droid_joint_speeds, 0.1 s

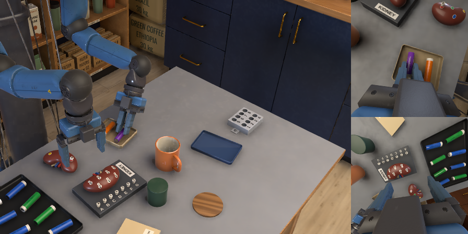R joints -19 31 82 0 -113 19, 576 -47 168, 0 0 -100, 0 -100 0, 94. L joints 15 -13 106 34 -83 -76, 406 176 24, 29 -49 -82, -86 -51 0, 17. Torso joints 730. Base. Camera 1377 -391 988, -60 49 -63, 59 80 6

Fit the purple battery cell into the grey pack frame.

[0.00, -0.01, 0.01, 0.00, 0.00, 0.00, 0.00, 0.00, -0.02, 0.51, -0.03, -0.40, 0.27, 1.00, 0.001, 0.000, 0.000, 0.00]
